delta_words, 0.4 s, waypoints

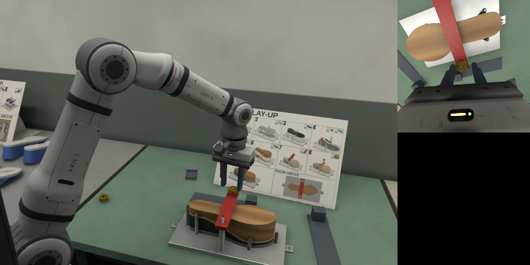R 105 496 823, 1 100 1, -89 0 46, 40. Base. Camera 631, 1 38 93, 100 -2 0

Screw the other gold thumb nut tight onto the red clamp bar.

R left 93 up 5 away 25 tipaway 2 ccw 33 tipright 4 open 13
